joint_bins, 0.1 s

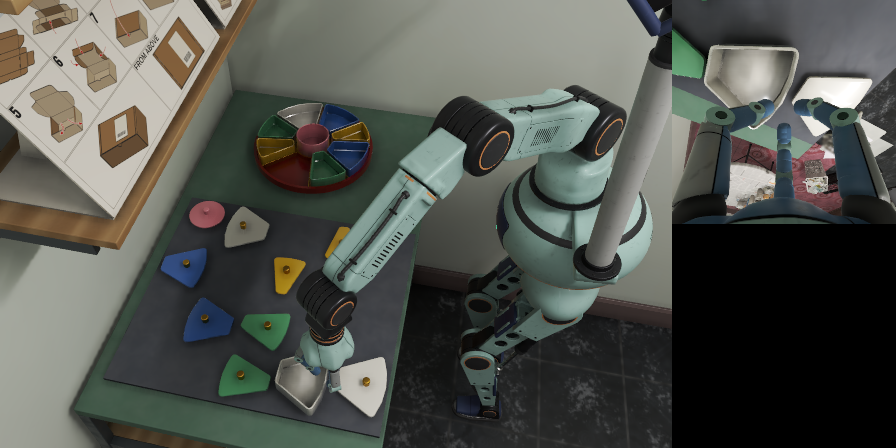R joints -51 57 64 -5 55 -126, 400 505 74, 1 0 -100, -100 1 -1, 26, tips 0 -21 146, 18 11 147, -18 11 146. Torso joints 308. Base. Camera 265 1047 1177, 14 -63 -77, -98 -21 0

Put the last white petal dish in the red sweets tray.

129 130 127 128 127 127 47 128 128 128 128 128 128 128 128 128 128 128 128 128
